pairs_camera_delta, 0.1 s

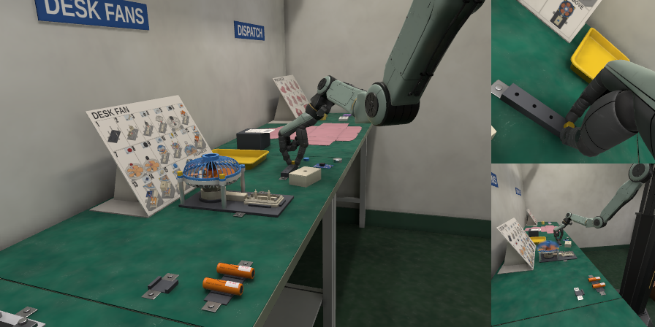R 160 -13 1293, 5 97 25, -93 -5 37, 0, tips 19 42 148, 22 69 150, 8 52 84, -13 50 74. Base. Camera 1156, -6 -97 -25

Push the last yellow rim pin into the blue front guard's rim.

position x=+0 y=-5 z=-2 rotation rx=-0.1 ry=+0.0 rz=-0.2 thumb thumb_x=+1 thumb_y=+12 thumb_z=-3 index index_x=+2 index_y=-12 index_z=-4 middle middle_x=+0 middle_y=+1 middle_z=-2 ring ring_x=+0 ring_y=+0 ring_z=-1 | base forward=+0 left=+0 turn_left=+0.0
